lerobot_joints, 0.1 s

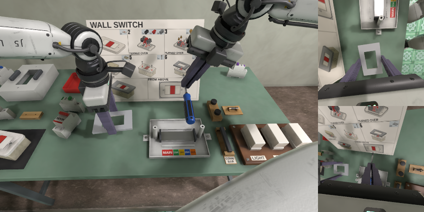R joints 127 72 -118 120 -80 69 72, 447 -271 148, 30 23 -92, -38 -86 -34, 4. L joints 113 2 -120 80 -60 67 139, 472 -20 62, 0 -1 -100, -96 29 -1, 76. Torso joints 340. Base. Head -25 48. Camera 141 -33 457, 61 -28 -74, -42 -91 0
{"right_j1.pos": 127.2, "right_j2.pos": 72.1, "right_j3.pos": -117.7, "right_j4.pos": 119.9, "right_j5.pos": -79.7, "right_j6.pos": 69.4, "right_j7.pos": 71.6, "right_grip.pos": 3, "left_j1.pos": 112.8, "left_j2.pos": 1.6, "left_j3.pos": -120.3, "left_j4.pos": 79.6, "left_j5.pos": -59.9, "left_j6.pos": 67.1, "left_j7.pos": 138.8, "left_grip.pos": 59, "t1.pos": 339.5, "forward.pos": 0.0, "left.pos": 0.0, "turn_left.pos": 0.0, "pan.pos": -24.8, "tilt.pos": 48.0}

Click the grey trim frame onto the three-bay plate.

{"right_j1.pos": 127.2, "right_j2.pos": 71.9, "right_j3.pos": -117.6, "right_j4.pos": 119.9, "right_j5.pos": -79.5, "right_j6.pos": 69.5, "right_j7.pos": 71.8, "right_grip.pos": 0, "left_j1.pos": 116.4, "left_j2.pos": 6.2, "left_j3.pos": -117.9, "left_j4.pos": 81.4, "left_j5.pos": -58.3, "left_j6.pos": 71.9, "left_j7.pos": 132.5, "left_grip.pos": 52, "t1.pos": 339.5, "forward.pos": 0.0, "left.pos": 0.0, "turn_left.pos": 0.0, "pan.pos": -24.7, "tilt.pos": 48.0}
